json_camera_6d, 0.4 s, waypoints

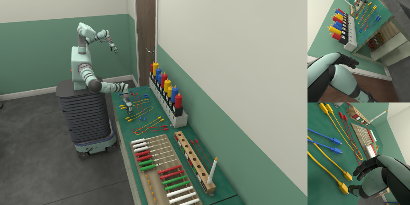R -205 79 1586, -14 90 41, 52 41 -75, 20, tips 12 23 104, 20 56 105, 5 56 105. L -434 -560 2135, 15 70 70, -68 -44 58, 81, tips 13 10 103, 18 -89 104, 3 -90 105. Base. Camera 1076, 0 -80 -60
{"right": {"position": [-0.205, 0.079, 1.586], "rotation": [0.846, -0.107, 0.522, 0.515, 0.413, -0.751], "gripper": 0.020, "thumb": [0.012, 0.023, 0.104], "index": [0.020, 0.056, 0.105], "middle": [0.005, 0.056, 0.105]}, "left": {"position": [-0.434, -0.560, 2.135], "rotation": [-0.715, 0.561, -0.416, -0.683, -0.437, 0.585], "gripper": 0.081, "thumb": [0.013, 0.010, 0.103], "index": [0.018, -0.089, 0.104], "middle": [0.003, -0.090, 0.105]}, "base": [0.000, 0.000, 0.000]}

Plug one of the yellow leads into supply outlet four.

{"right": {"position": [-0.214, 0.125, 1.605], "rotation": [0.837, -0.111, 0.536, 0.526, 0.435, -0.731], "gripper": 0.021, "thumb": [0.012, 0.023, 0.104], "index": [0.020, 0.056, 0.105], "middle": [0.005, 0.056, 0.105]}, "left": {"position": [-0.434, -0.560, 2.135], "rotation": [-0.715, 0.562, -0.415, -0.683, -0.438, 0.585], "gripper": 0.081, "thumb": [0.013, 0.010, 0.103], "index": [0.018, -0.089, 0.104], "middle": [0.003, -0.090, 0.105]}, "base": [0.000, 0.000, 0.000]}
